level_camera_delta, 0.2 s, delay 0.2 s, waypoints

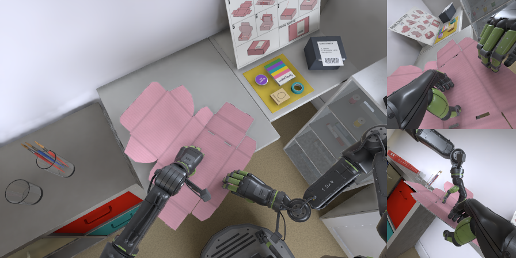R 104 897 152, -57 78 27, -68 -63 37, 30, tips 15 24 124, 21 69 125, 4 70 125, -12 70 121, -28 71 110. L -21 885 224, -4 100 2, -51 0 -86, 49, tips 15 -14 124, 21 -77 125, 4 -79 125, -12 -80 122, -28 -82 109. Base. Camera 903, -2 92 38, 100 2 0

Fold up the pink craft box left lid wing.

R503498498500500500501t500500500i500500500m500500500r500501500l500500500 L499512497498500501501t500500500i500496501m501500500r500500500l500500500 B500500500
